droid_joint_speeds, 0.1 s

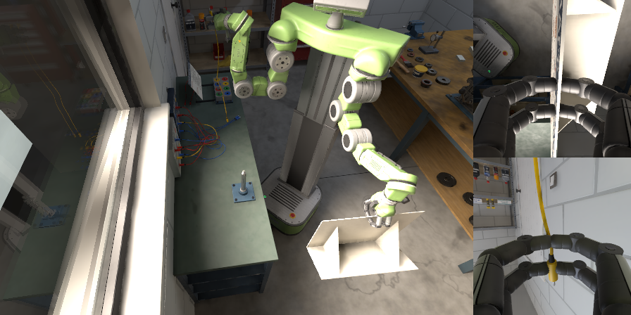R joints 43 1 84 101 67 137 33, 162 -555 706, -20 -95 -25, 98 -21 0, 0, tips 18 -6 129, 18 5 130, -18 10 129, -18 -10 129. L joints 46 -19 90 45 114 155 -67, 366 492 280, 0 1 -100, 70 72 1, 0, tips 18 13 129, 18 -2 128, -18 -2 129, -18 13 129. Torso joints 804. Base. Camera 1071 376 1250, -48 -41 -78, -64 77 -1

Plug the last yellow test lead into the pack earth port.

[0.04, 0.00, -0.04, 0.02, 0.04, -0.01, 0.02, 1.00, 0.000, 0.000, 0.000, 0.000, 0.000, 0.000, 0.000, 0.000, 0.000, 0.000, 0.000, 0.000, 0.00, 0.00, 0.00, 0.00, 0.00, 0.00, 0.00, 1.00, 0.000, 0.000, 0.000, 0.000, 0.000, 0.000, 0.000, 0.000, 0.000, 0.000, 0.000, 0.000, 0.000, 0.000, 0.000, 0.00]
